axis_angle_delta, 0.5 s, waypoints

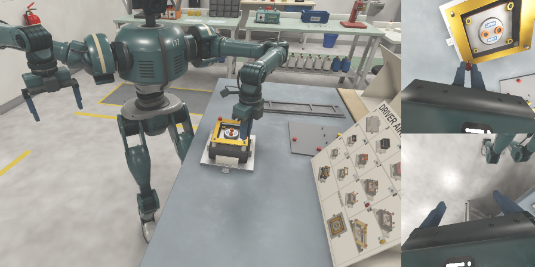R 250 -379 235, 0 0 -100, -18 98 0, 110. L 489 145 131, 0 0 -100, -35 94 -1, 14. Base. Camera 1041 -315 604, -73 39 -56, 46 89 1

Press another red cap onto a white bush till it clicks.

right position: 0.0 0.0 0.0
left position: 0.0 0.1 -1.8; rotation: 0.37 0.79 0.49 0.1; gripper: 0.0
base: 0.0 0.0 0.0
